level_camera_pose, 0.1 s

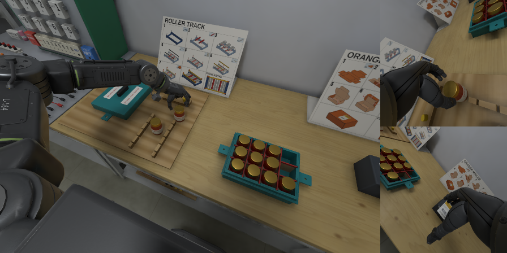R 507 342 41, 0 100 0, 14 0 99, 81, tips 13 -10 103, 18 89 104, 3 90 105, -11 90 102, -24 88 86. L -47 492 490, 0 100 1, -93 1 -38, 52, tips 13 -7 104, 20 -72 106, 5 -71 105, -9 -34 55, -18 -33 50. Base. Head 23 52. Camera 585, 0 79 61, 100 0 0
R627585260500600500514500599081t500500500i500500500m500500500r500500500l500500500 L488623373500600501407501462052t500500500i500500500m500500500r500500500l500500500 B500500500 E500500

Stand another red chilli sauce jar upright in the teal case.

L488627373500600501407500462044t500495500i500504500m500505500r500500499l500500499
